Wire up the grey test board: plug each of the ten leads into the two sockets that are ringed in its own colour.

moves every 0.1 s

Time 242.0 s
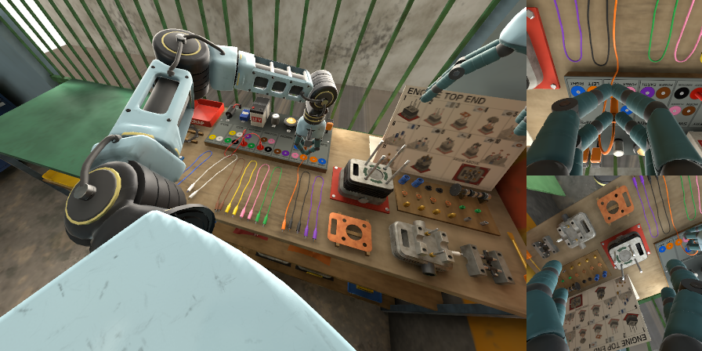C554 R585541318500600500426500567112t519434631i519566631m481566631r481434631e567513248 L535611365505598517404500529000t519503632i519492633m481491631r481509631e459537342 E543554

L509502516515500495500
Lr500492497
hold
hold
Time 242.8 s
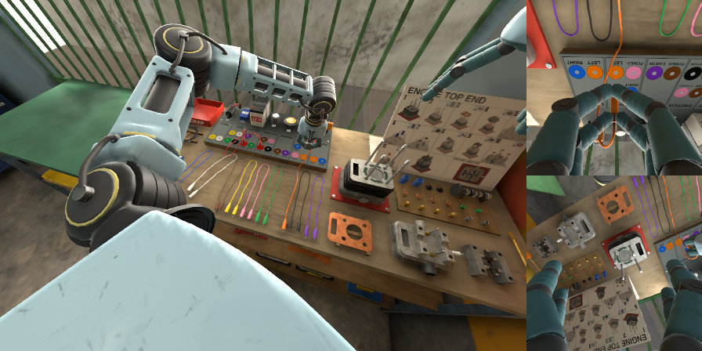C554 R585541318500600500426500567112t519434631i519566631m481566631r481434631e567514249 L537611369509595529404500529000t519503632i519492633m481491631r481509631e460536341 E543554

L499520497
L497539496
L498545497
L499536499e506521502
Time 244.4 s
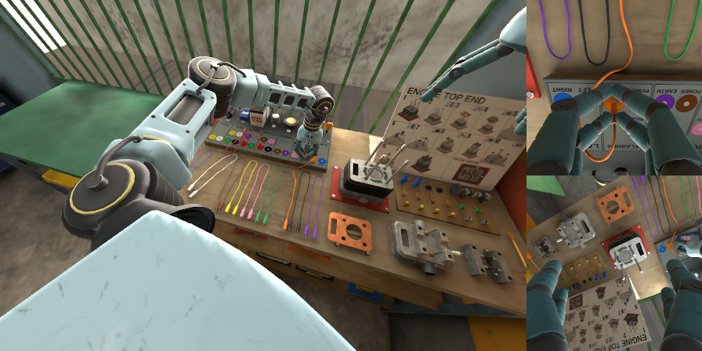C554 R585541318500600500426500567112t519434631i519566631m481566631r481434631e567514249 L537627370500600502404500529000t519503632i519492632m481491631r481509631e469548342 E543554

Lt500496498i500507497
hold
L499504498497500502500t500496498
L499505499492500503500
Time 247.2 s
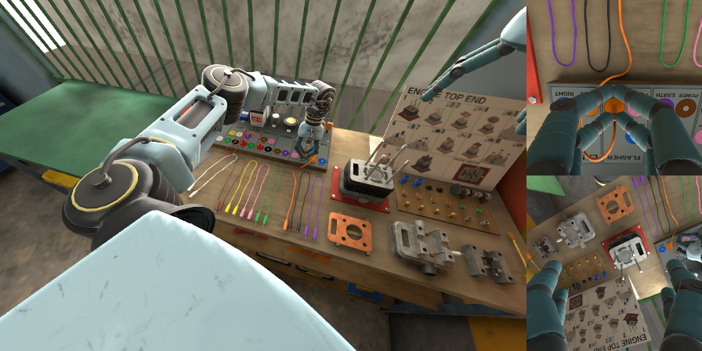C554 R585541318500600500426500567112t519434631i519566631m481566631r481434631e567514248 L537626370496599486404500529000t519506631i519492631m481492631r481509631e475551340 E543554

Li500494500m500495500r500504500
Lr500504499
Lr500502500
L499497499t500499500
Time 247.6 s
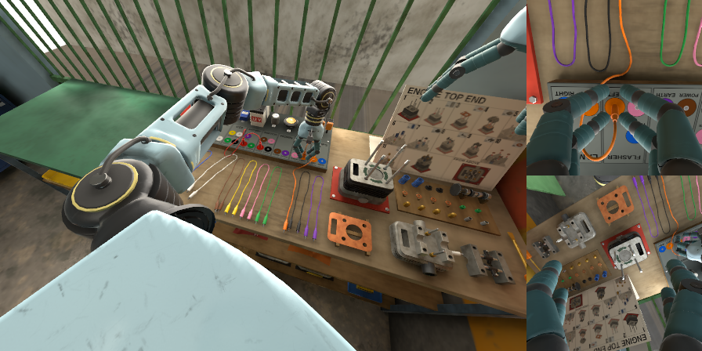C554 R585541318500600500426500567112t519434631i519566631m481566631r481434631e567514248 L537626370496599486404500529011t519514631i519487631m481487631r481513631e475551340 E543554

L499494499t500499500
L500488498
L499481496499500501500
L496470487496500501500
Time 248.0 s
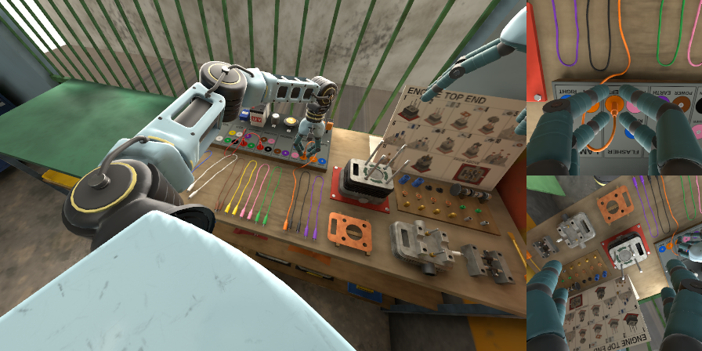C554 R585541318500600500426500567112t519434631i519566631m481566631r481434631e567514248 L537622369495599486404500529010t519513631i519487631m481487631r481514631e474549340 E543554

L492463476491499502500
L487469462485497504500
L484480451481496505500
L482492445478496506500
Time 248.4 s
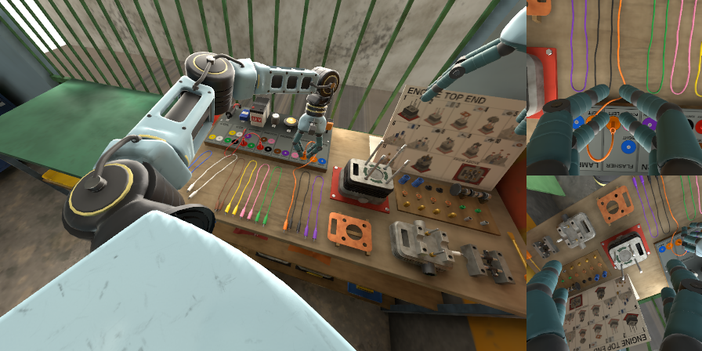C554 R585541318500600500426500567112t519434631i519566631m481566631r481434631e567514248 L533613357492595470403500526010t519513631i519487631m481487631r481514631e469546342 E543554

L480500443477496506500
L480506442476496506500
L480510442476495506500
L480514442476495506500e486515501
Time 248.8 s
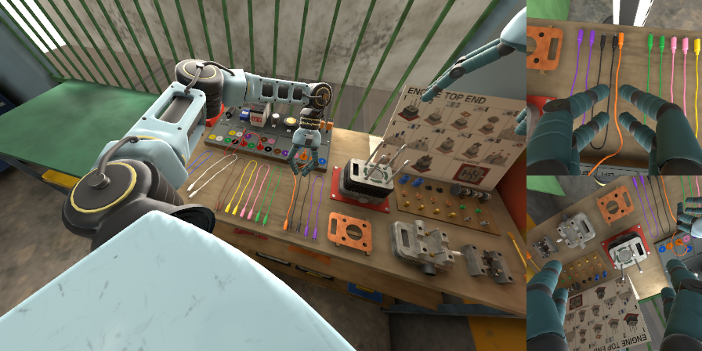C554 R585541318500600500426500567112t519434631i519566631m481566631r481434631e567514248 L526615338489583446402500521010t519513631i519487631m481487631r481514631e463549342 E543554

L480516443476495505500
L480518444477496505500
L481520445477496504500
L483519451480496503500
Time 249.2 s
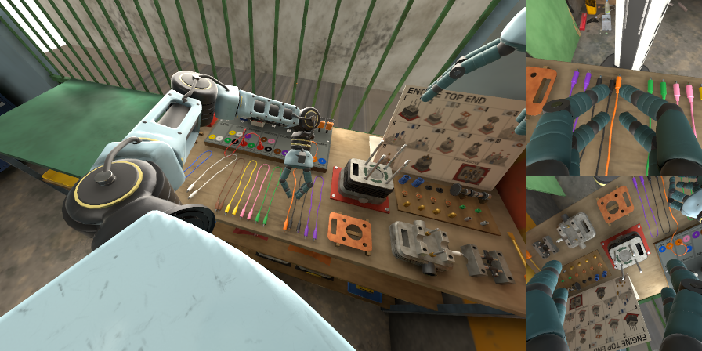C554 R585541318500600500426500567112t519434631i519566631m481566631r481434631e567514248 L520620319488566426401500516010t519513631i519487631m481487631r481514631e458555342 E543554

L486516460483496503500
L491510474489497502500
hold
L498501494498500500500
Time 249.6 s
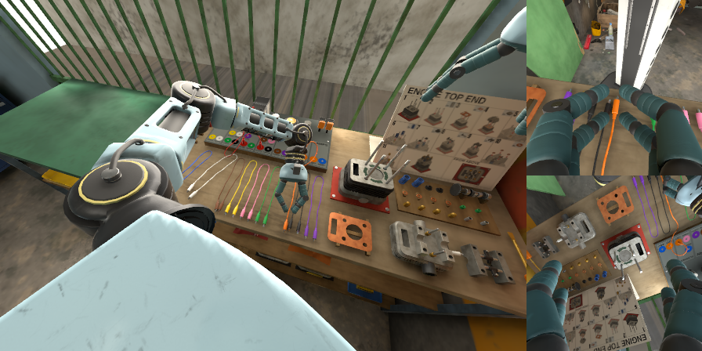C554 R585541318500600500426500567112t519434631i519566631m481566631r481434631e567514248 L517624311489556418401500513010t519513631i519487631m481487631r481514631e455559342 E543554

hold
hold
hold
L502514500492500501500
L503528502485500502500
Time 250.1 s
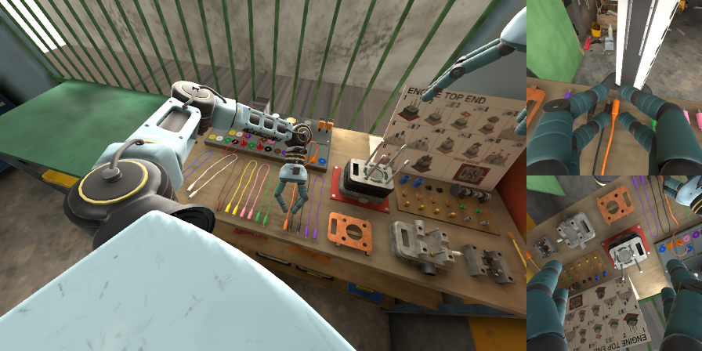C554 R585541318500600500426500567112t519434631i519566631m481566631r481434631e567514248 L517624311489556418401500514010t519513631i519487631m481487631r481514631e456560342 E543554

L502534502479500503500
L501529500478500503500
L500519498482500502500
L499512495487500502500
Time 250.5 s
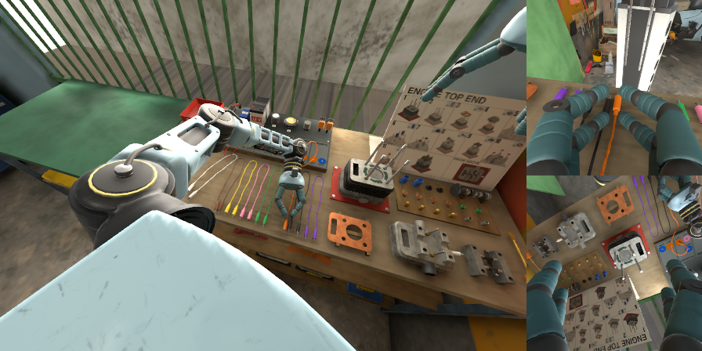C554 R585541318500600500426500567112t519434631i519566631m481566631r481434631e567514248 L517634311487532406401500514010t519513631i519487631m481487631r481514631e466573338 E543554

L498507491493500501500
L497504488
L496503488
L497504491
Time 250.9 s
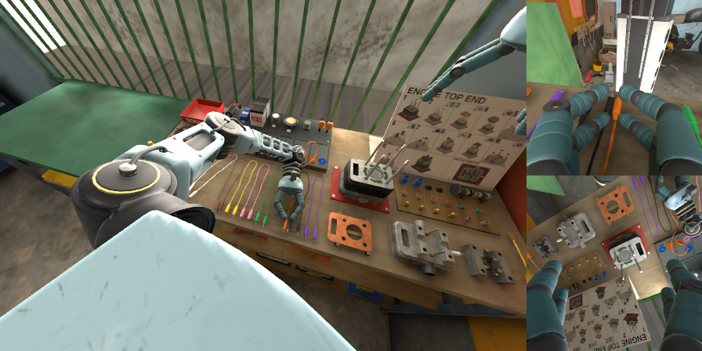C554 R585541318500600500426500567112t519434631i519566631m481566631r481434631e567514248 L517636309487526404401500514010t519513631i519487631m481487631r481514631e467576336 E543554

L498503494
Lm500500501
Lt500496500i500505500m500503501r500496500
L499502498m500503501
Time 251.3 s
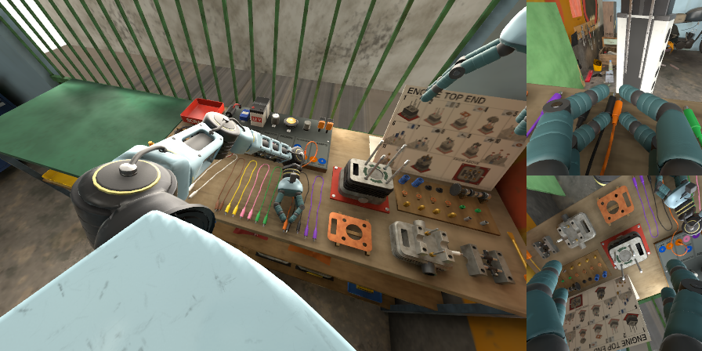C554 R585541318500600500426500567112t519434631i519566631m481566631r481434631e567514249 L517636308487526404401501514008t519512631i519487631m481488630r481513631e467576337 E543554

Lt500495500i500505500m500504501r500495500
Lt500495500i500505500m500499500r500501500
Lt500495500i500505500
Lt500495500i500505500
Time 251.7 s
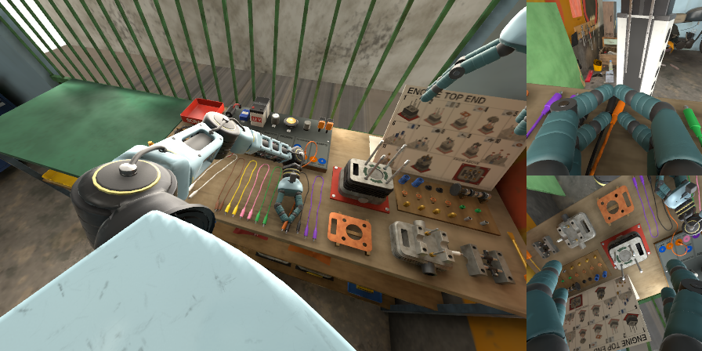C554 R585541318500600500426500567112t519434631i519566631m481566631r481434631e567514249 L517636308487526404401501514000t519506631i519493632m481489631r481512631e467576337 E543554

Lt500495500i500506499
L499504498r500499500
L499505498t500495497i500509496m500505499r500493498
Lt500491495i500514493m500511496r500488495
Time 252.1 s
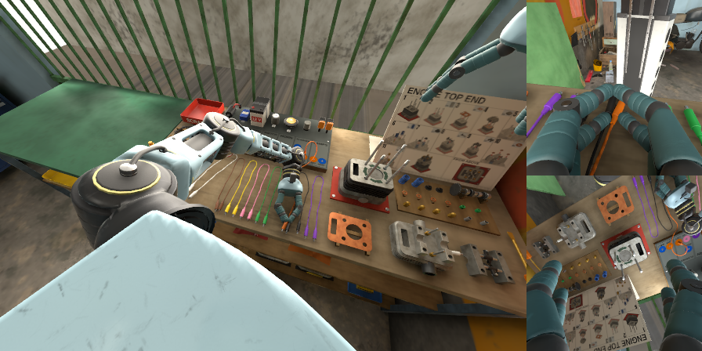C554 R585541318500600500426500567112t519434631i519566631m481566631r481434631e567514249 L517636308487526404401501514000t519505632i519493633m481489630r481512631e467576337 E543554

Lt500489494i500517491m500514495r500485494
Li500517492
Lr500488495
Lt500490495
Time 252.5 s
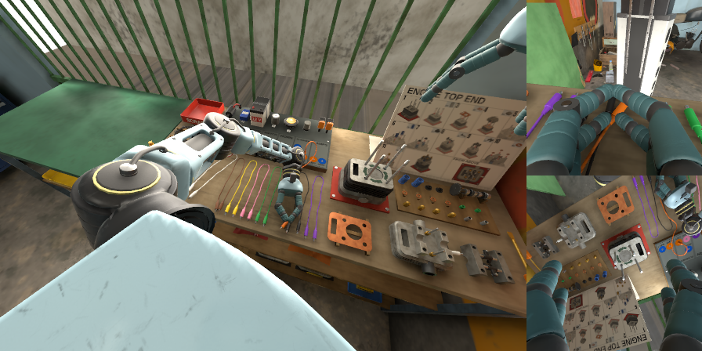C554 R585541318500600500426500567112t519434631i519566631m481566631r481434631e567514249 L517636308487526404401501514000t519504631i519494632m481489631r481509630e467576337 E543554

hold
hold
L499503498t500492496i500514493m500512495r500490496
L499502498t500500498i500505496m500505498r500497499
L499499498t500507500i500496499m500499500r500503501
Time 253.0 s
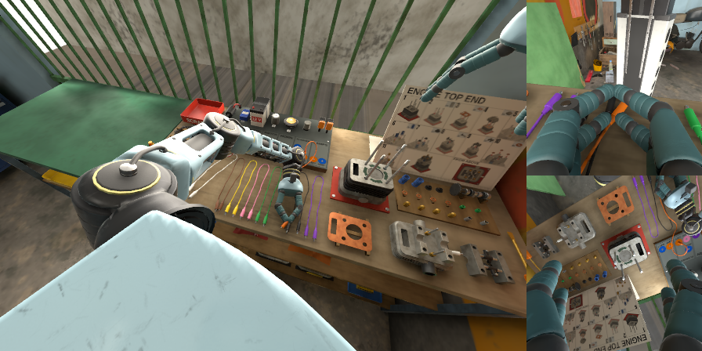C554 R585541318500600500426500567112t519434631i519566631m481566631r481434631e567514249 L517636308487526404401501514000t519506631i519493631m481489631r481509630e467576337 E543554

L499496498t500508500i500493499m500497500r500505501
L501496500500505501500i500493500r500505501
L505496502500512501500m500497501
L507499502500515500500r500501500
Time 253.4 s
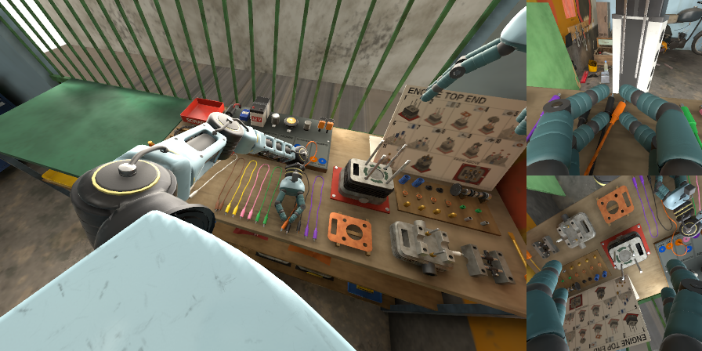C554 R585541318500600500426500567112t519434631i519566631m481566631r481434631e567514248 L517635308480526406402500521010t519513631i519487631m481486631r481514631e470576336 E543554

L506503501t500501500
L502505500m500501500
Lm500501500
hold
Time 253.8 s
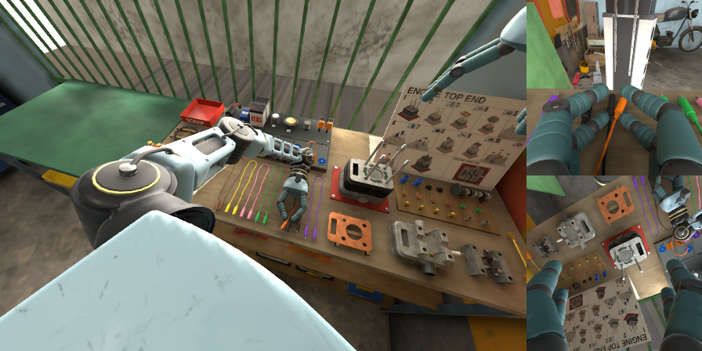C554 R585541318500600500426500567112t519434631i519566631m481566631r481434631e567514248 L518637309473526407404500528011t519514631i519486631m481486631r481514631e476577334 E543554

L499500498t500498500i500501500m500502500r500499500
L500500498t500495500i500505500m500506500r500495500
Lt500495500
Lt500494500i500505500m500506500r500495500
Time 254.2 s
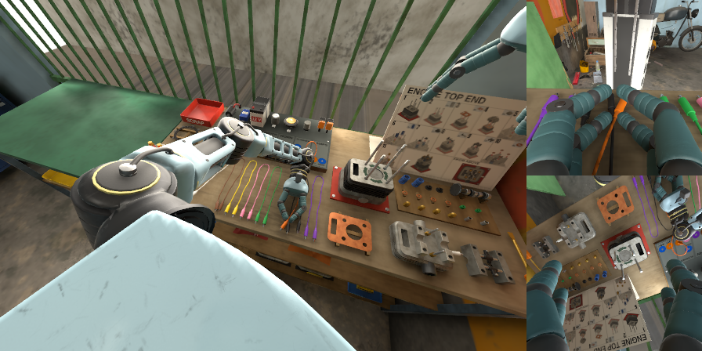C554 R585541318500600500426500567112t519434631i519566631m481566631r481434631e567514248 L518637309473526407404500528003t519509631i519490631m481490632r481511631e476577334 E543554

Lt500494500i500505500m500506500r500500499
Lt500494500i500505500m500507499r500500499
L500502499t500494500i500505500m500502499
Li500507499
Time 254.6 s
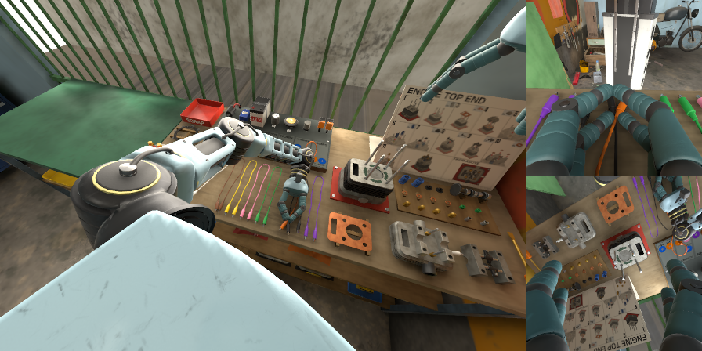C554 R585541318500600500426500567112t519434631i519566631m481566631r481434631e567514249 L518637309473526407404500528000t519504633i519492633m481492632r481512631e476577334 E543554

Lt500495499i500508499r500499500
Lt500494497i500509496m500509497r500494498
L500502499t500491495i500513494m500513495r500490497
hold
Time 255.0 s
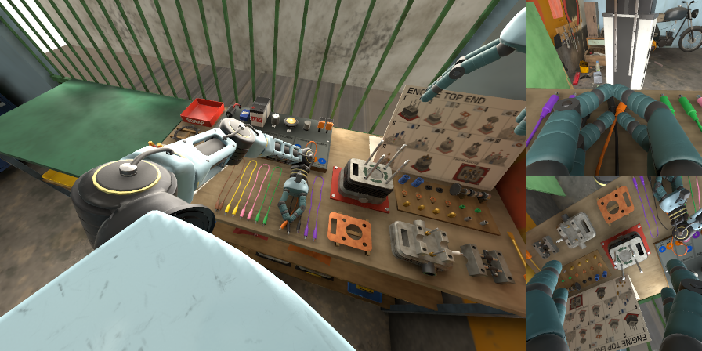C554 R585541318500600500426500567112t519434631i519566631m481566631r481434631e567514249 L518637309473525407404501528000t519504632i519493633m481493632r481511631e477578334 E543554

hold
Li500512494
L499499499500500500500
hold
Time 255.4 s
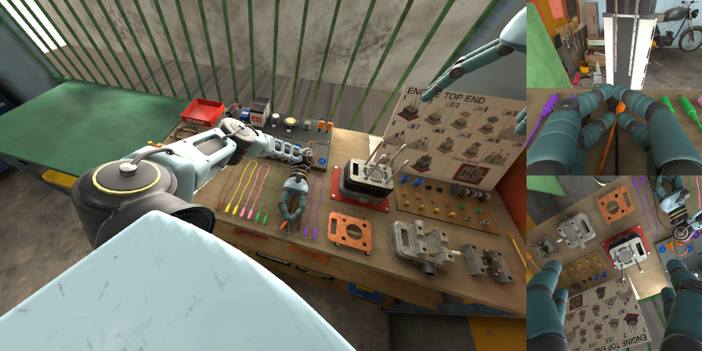C554 R585541318500600500426500567112t519434631i519566631m481566631r481434631e567514249 L518637309473525407404501528000t519504632i519493633m481494632r481511631e477578333 E543554

hold
hold
hold
hold
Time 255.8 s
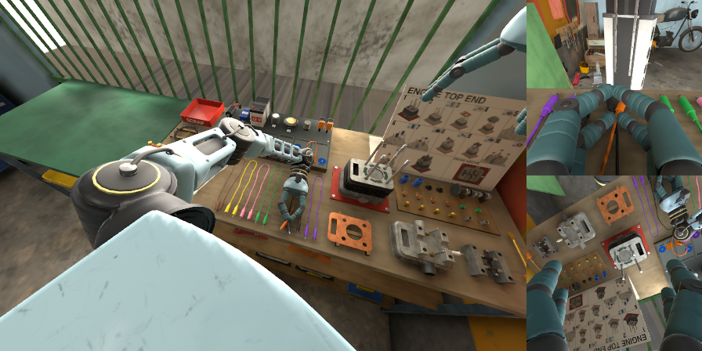C554 R585541318500600500426500567112t519434631i519566631m481566631r481434631e567514248 L518637309473525407404501528000t519504632i519492633m481494632r481511631e476578333 E543554

hold
hold
hold
Lt500494497i500510495m500508496r500493497
Lt500501498i500503497m500501498r500497498
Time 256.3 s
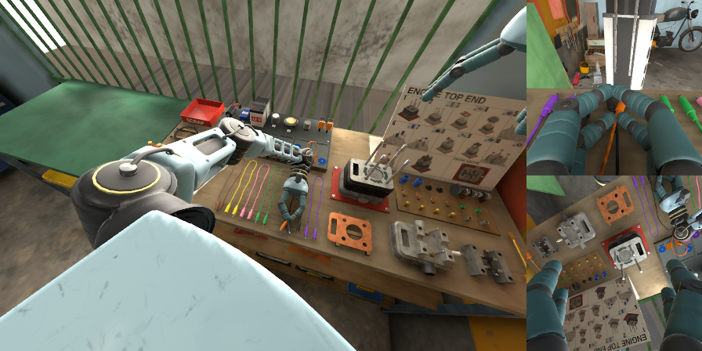C554 R585541318500600500426500567112t519434631i519566631m481566631r481434631e567514248 L518637309473525407404501528000t519504632i519492632m481494632r481511631e476578333 E543554

Lt500508499i500496498m500494499r500501499
Lt500508499i500495499m500493499r500502500
Lt500506500m500493500
Lm500495500r500502501
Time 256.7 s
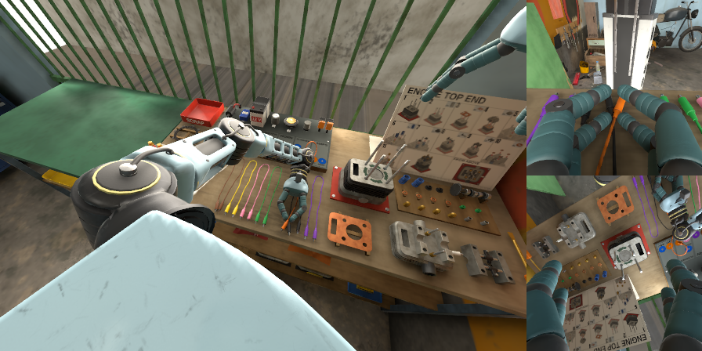C554 R585541318500600500426500567112t519434631i519566631m481566631r481434631e567514248 L518637309473525407404501528007t519512631i519489631m481488631r481512631e476578333 E543554

Lm500496500r500502501
hold
hold
L499495498t500502500i500498500m500498500r500504500
L499488498502500500500m500498501
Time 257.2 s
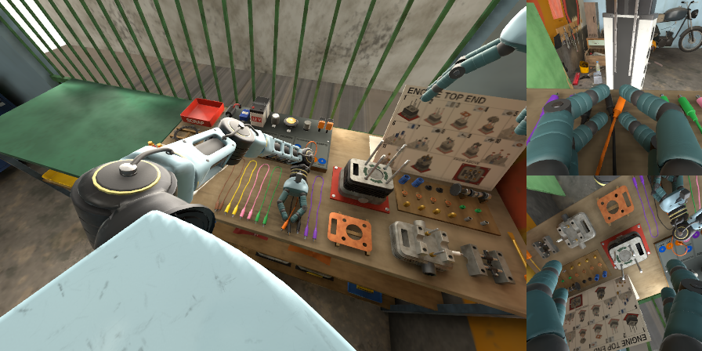C554 R585541318500600500426500567112t519434631i519566631m481566631r481434631e567514248 L518637309473525407404501528009t519513631i519487631m481485631r481513631e476577333 E543554

L499472496507503498500i500498500m500500501
L498458495513506496500m500501500r500499500
L496457491521509493500m500502500r500499500
L495466489527512490500
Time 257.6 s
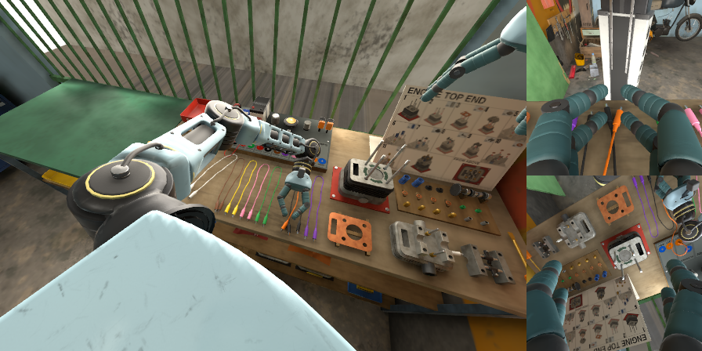C554 R585541318500600500426500567112t519434631i519566631m481566631r481434631e567514248 L517628308471535411405500532013t519515631i519485631m481484631r481516631e469567339 E543554

L494481487531514487500
L493492487532515485500
L493501487532515483500
L492506488531514482500
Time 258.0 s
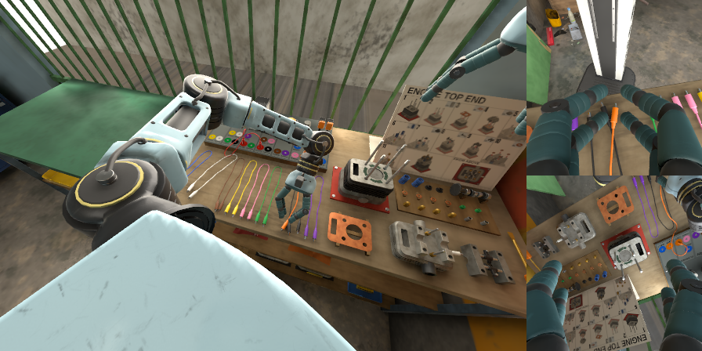C554 R585541318500600500426500567112t519434631i519566631m481566631r481434631e567514249 L515623304466571438412500548013t519515631i519485631m481485631r481515631e462555342 E543554

L493508490527513483500
L494508492521511486500
L497505495513507491500
L499502497
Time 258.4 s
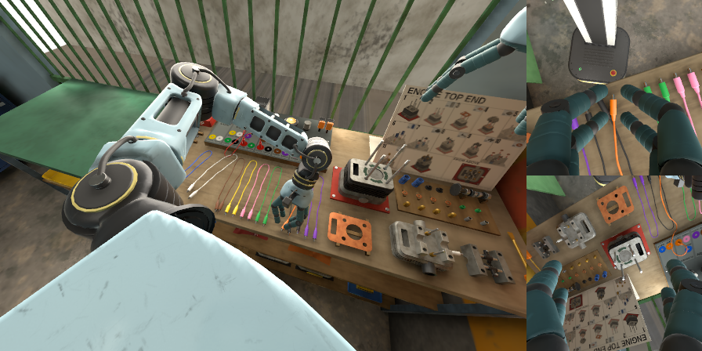C554 R585541318500600500426500567112t519434631i519566631m481566631r481434631e567514249 L513626302474590465420500560013t519515631i519485631m481485631r481515631e459551343 E543554

hold
hold
hold
hold
L496515498500497500500t500501500m500499500
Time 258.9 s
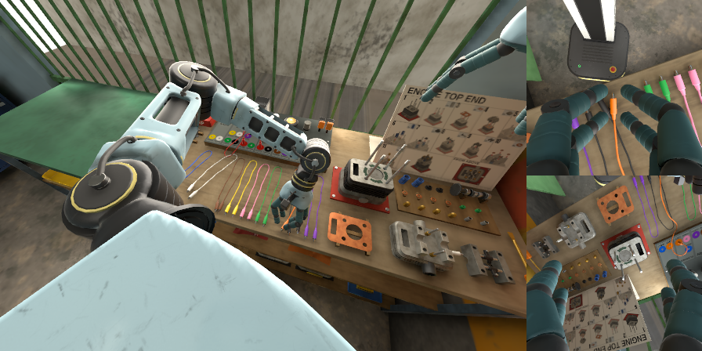C554 R585541318500600500426500567112t519434631i519566631m481566631r481434631e567514249 L513626302475591466420500560013t519515631i519485631m481485631r481515631e459550343 E543554

L494529497500494500500
L494533498
L497525498
L499515498
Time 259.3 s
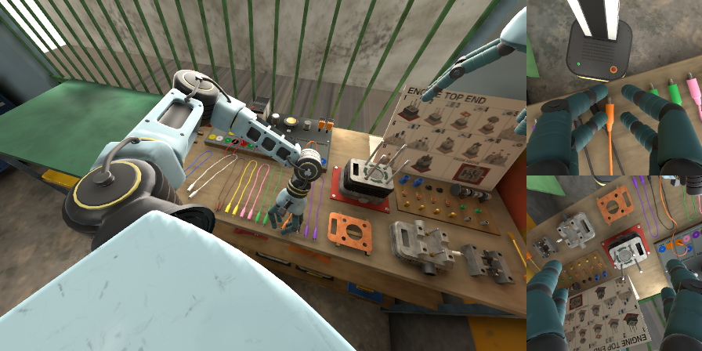C554 R585541318500600500426500567112t519434631i519566631m481566631r481434631e567514248 L512636302476590465417500556014t519515631i519485631m481486631r481515631e458554343 E543554

L501509497
L503507497
L504505497
Lm500498501
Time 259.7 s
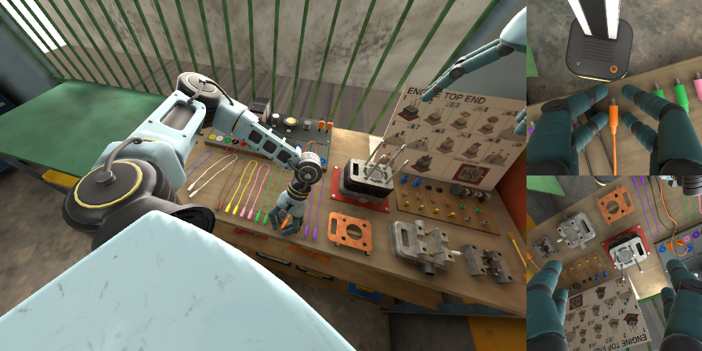C554 R585541318500600500426500567112t519434631i519566631m481566631r481434631e567514249 L512638302476591465417500556014t519515631i519485631m481485631r481516631e459556343 E543554

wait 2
Lm500498501
Lr500498500
hold
L501498499t500498500i500504499m500503500r500496499
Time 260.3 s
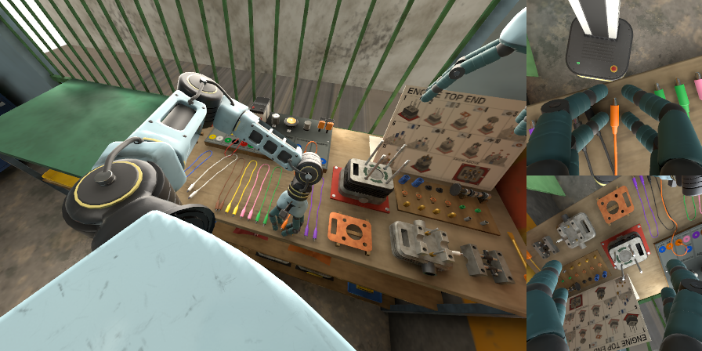C554 R585541318500600500426500567112t519434631i519566631m481566631r481434631e567514249 L512638302476591465417500556014t519515631i519485631m481486631r481516631e460556343 E543554

L501493499t500491497i500514495m500513495r500486495
L501481499498500501500t500484493i500524488m500524488r500476488
L502466500496500502500t500482491i500526485m500526485r500474485
L503460504491500506500t500505502i500491503m500492503r500506503
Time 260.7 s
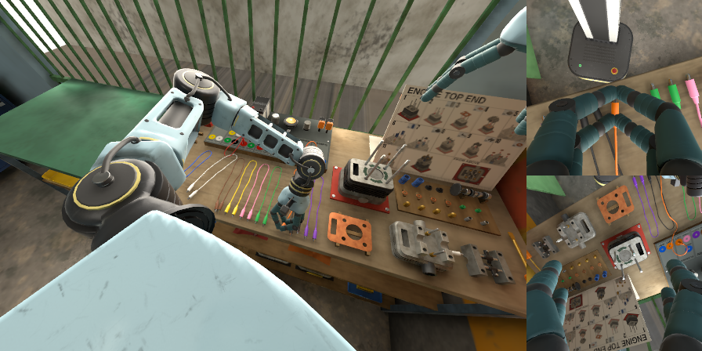C554 R585541318500600500426500567112t519434631i519566631m481566631r481434631e567514248 L513633301476590463417500556000t519507628i519497627m481495627r481506627e459554342 E543554

L507463510485500511500t500506503i500490504m500491504r500508504
L510474515478500515500t500506503
L513487517474500517500
L513497516474500517500
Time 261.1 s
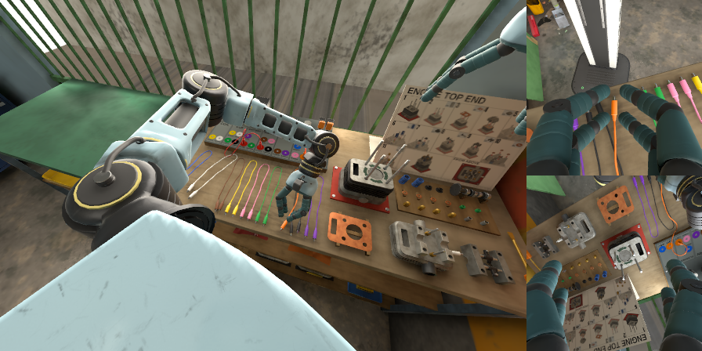C554 R585541318500600500426500567112t519434631i519566631m481566631r481434631e567514249 L516622306462573443417500556010t519513631i519487631m481487631r481513631e464554342 E543554

L511504514478500515500m500499500
L508505509484500511500t500499500r500499500
hold
hold
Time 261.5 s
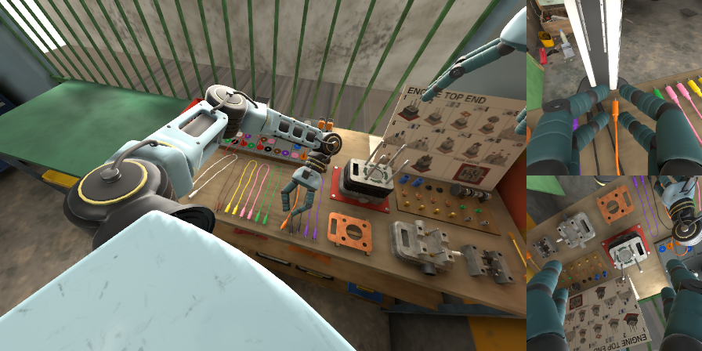C554 R585541318500600500426500567112t519434631i519566631m481566631r481434631e567514248 L518624309454556431417500555009t519513631i519487631m481487631r481513631e473561339 E543554

Lm500501500
hold
L500500499500500500500
hold
hold
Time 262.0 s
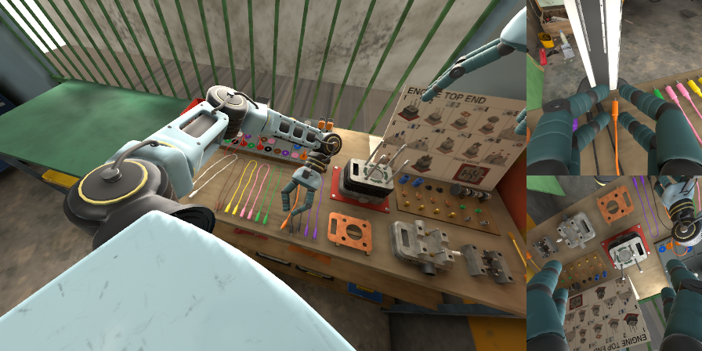C554 R585541318500600500426500567112t519434631i519566631m481566631r481434631e567514248 L518624310454556431417500555009t519513631i519487631m481487631r481513631e474561339 E543554

L500514499494500504500
L499527500487501509500
L499533500482501512500
L499529498481501513500e541537469
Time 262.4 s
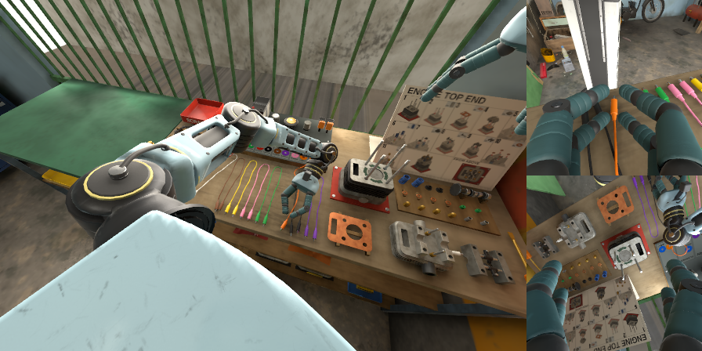C554 R585541318500600500426500567112t519434631i519566631m481566631r481434631e567514248 L518631310449540424417500556009t519513631i519487631m481487631r481513631e480569335 E543554

L498520495484500511500e541523471
L498513495489500508500e538508474
Le526498484
L499503497
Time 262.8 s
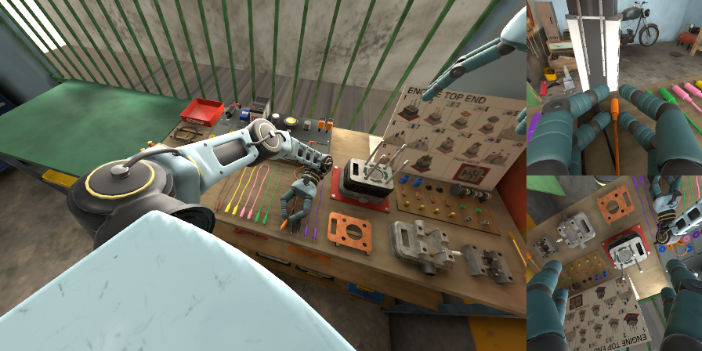C554 R585541318500600500426500567112t519434631i519566631m481566631r481434631e567514249 L517635309446525420417500556009t519513631i519487631m481488631r481513631e492573327 E543554

L497503495m500499500
L496504495
Lm500497501
hold
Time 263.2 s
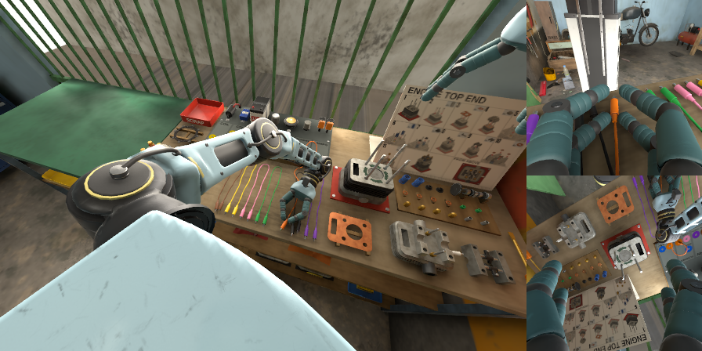C554 R585541318500600500426500567112t519434631i519566631m481566631r481434631e567514249 L517636308446526420417500556009t519513631i519487631m481488631r481513631e493573327 E543554

L499500497m500497501
Lt500495500i500504500m500503501r500495500
hold
Lt500495500i500505500m500504500r500495500
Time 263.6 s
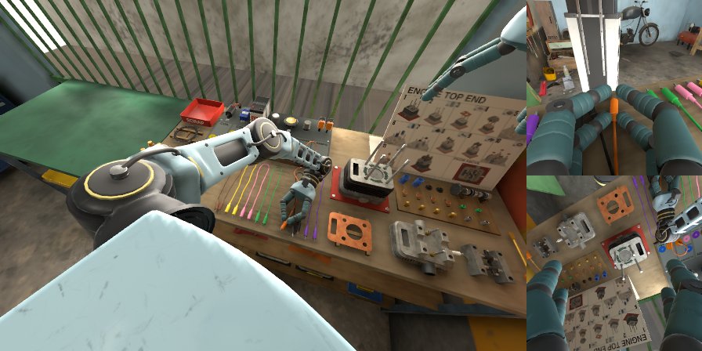C554 R585541318500600500426500567112t519434631i519566631m481566631r481434631e567514249 L516636308446526420417500556002t519508631i519490631m481490632r481510632e493573328 E543554

Lt500495500i500505500m500501500r500499500
Lt500495500i500505500r500500499
L499501499t500494499i500505500r500500499
L499502499t500494499i500506499
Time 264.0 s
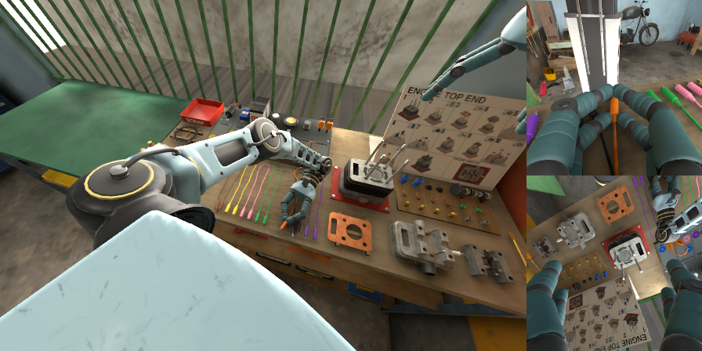C554 R585541318500600500426500567112t519434631i519566631m481566631r481434631e567514249 L516637308446526420417500556000t519505632i519492632m481490632r481510631e493573328 E543554

Lt500495499i500507499
Lt500497498i500505498m500503499r500497499
Lt500493497i500511495m500509497r500492497
Lt500490495i500516492m500514494r500487495
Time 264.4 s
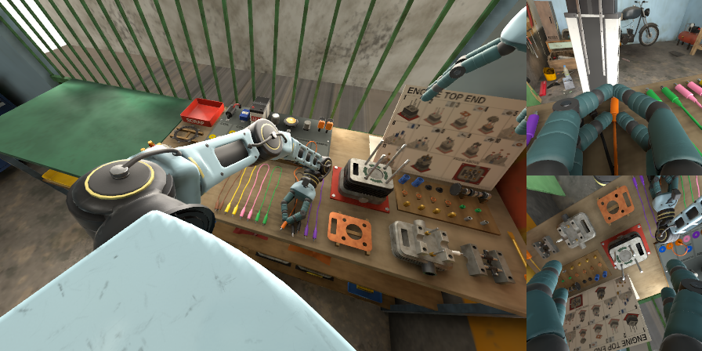C554 R585541318500600500426500567112t519434631i519566631m481566631r481434631e567514249 L517637308446526420417500556000t519504632i519493632m481491631r481510631e493573327 E543554

Lt500488495i500517492m500515494r500485494
Lt500489494m500515493
Lr500487494
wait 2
L498494499t500490496i500516493m500514494r500488495
